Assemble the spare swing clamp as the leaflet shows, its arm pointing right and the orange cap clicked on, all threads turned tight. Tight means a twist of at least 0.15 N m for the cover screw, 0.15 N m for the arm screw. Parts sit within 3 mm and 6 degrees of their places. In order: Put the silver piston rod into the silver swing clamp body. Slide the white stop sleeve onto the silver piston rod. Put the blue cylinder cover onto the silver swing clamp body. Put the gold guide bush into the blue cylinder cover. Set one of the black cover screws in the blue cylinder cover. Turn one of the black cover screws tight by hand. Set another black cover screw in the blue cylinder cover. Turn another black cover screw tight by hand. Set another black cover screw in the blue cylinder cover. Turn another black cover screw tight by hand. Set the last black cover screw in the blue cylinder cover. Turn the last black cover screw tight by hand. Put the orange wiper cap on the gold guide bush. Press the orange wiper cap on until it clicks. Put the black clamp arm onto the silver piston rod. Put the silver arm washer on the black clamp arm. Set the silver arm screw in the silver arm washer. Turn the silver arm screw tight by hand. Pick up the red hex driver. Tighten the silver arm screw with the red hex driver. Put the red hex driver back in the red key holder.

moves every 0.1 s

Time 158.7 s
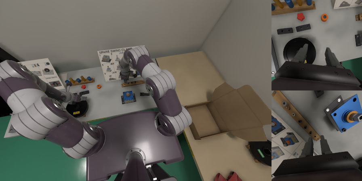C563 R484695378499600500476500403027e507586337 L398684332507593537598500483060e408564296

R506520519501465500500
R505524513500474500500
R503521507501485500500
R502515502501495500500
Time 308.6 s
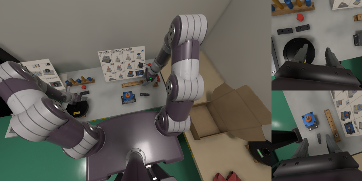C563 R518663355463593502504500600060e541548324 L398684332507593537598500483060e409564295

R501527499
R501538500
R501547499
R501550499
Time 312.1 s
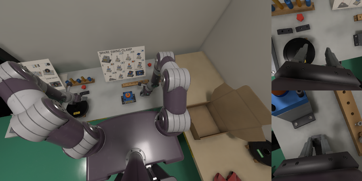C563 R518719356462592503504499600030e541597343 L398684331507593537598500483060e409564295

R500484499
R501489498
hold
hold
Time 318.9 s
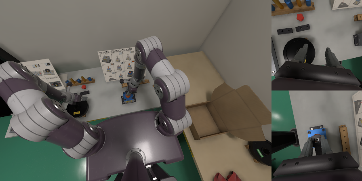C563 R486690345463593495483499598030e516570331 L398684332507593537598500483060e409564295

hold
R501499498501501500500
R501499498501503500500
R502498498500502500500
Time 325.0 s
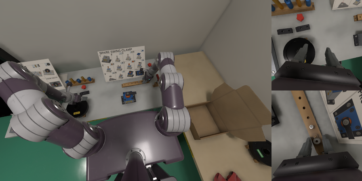C563 R524718391463593503505499600038e545606352 L398684331507593537598500483060e409564294

hold
hold
hold
hold
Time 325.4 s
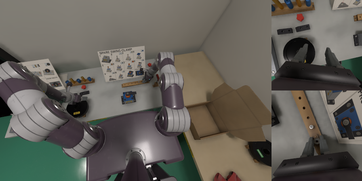C563 R524718391463593503505499600023e545606351 L398684331507593537598500483060e409564294

R501498499
R501493499
R500487499
R500484499
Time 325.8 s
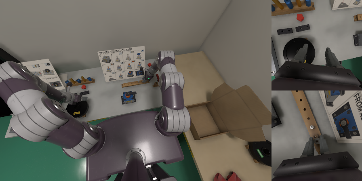C563 R524715391463593503505499600022e545604351 L398684331507593537598500483060e409564294

R500485499
R501490498
hold
R500499499
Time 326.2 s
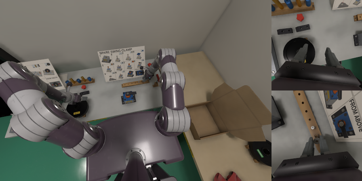C563 R524712391463593503505499600022e545600351 L398684331507593537598500483060e409564295

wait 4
R500499499
hold
hold
hold
R499492497500499500500
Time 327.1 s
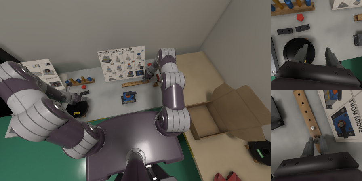C563 R524712391463593503505499600022e544600351 L398684331507593537598500483060e409564294

R496485494501498499500
R489478485502496496500
R481474475502493494500
R475472466502490492500
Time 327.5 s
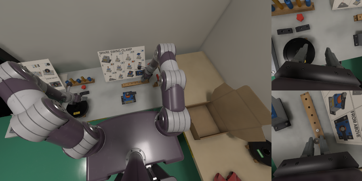C563 R519704385467594503499496600022e539589349 L398684331507593537598500483060e409564294

R471472462503488491500
R470473459503487490500
R469474458502487489500
R470476458501487490500
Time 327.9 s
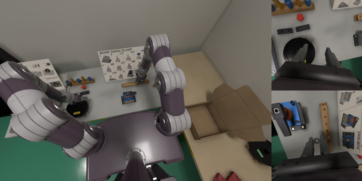C563 R507693370481598503481493598022e525573340 L399684331507593537598500483060e409564295

R469477458501487490500
R469479458501487490500
R469483459501487490500
R471492461500487490500
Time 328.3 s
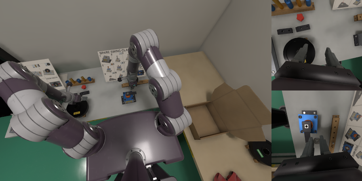C563 R493684353495600503462495593022e509562329 L399684332507593537598500483060e410564295

R475502466500489491500
R485510479500493495500
R494514490
R500509497
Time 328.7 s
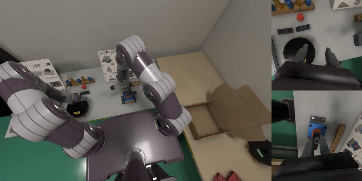C563 R486687344504600503452499588022e500565324 L399684332507593537598500483060e410564295

R502503499
R502499499500500500500
R501499499
hold
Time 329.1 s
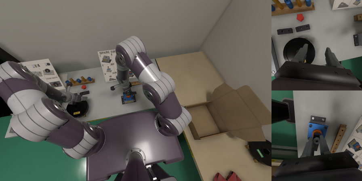C563 R485688344503600502452499588022e499566324 L399684332507593537598500483060e410564295

hold
R501501500
R501503500
R502504500
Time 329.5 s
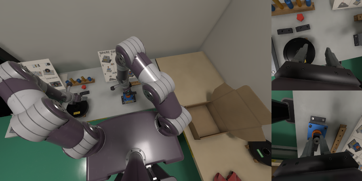C563 R485689344504600502452500588022e499566324 L399684332507593537598500483060e410564295

R502504500
R501505499
R501505499
R501504499
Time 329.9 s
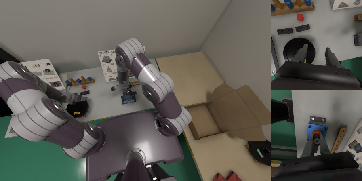C563 R485691344504600502452500588022e498568325 L399684332507593537598500483060e410564295

R502504499
R501499499
hold
R501499500
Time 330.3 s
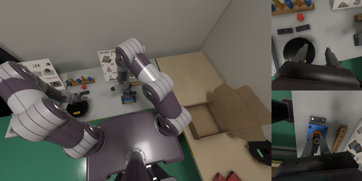C563 R485691344503600502452499588022e498568325 L399684332507593537598500483060e410564295

hold
hold
hold
hold
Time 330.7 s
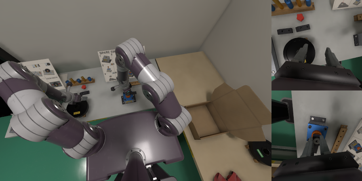C563 R485691344503600502452499588022e498568325 L399684332507593537598500483060e410564295

R502500499500500500515
hold
hold
hold
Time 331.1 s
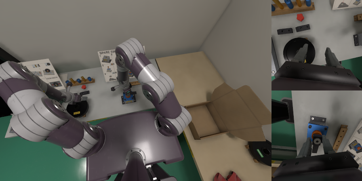C563 R486691344504600502452500588037e498568325 L399684332507593537598500483060e410564295

R501497500
R501492500500499500500
R502486502500495500490
R506482507499485500500
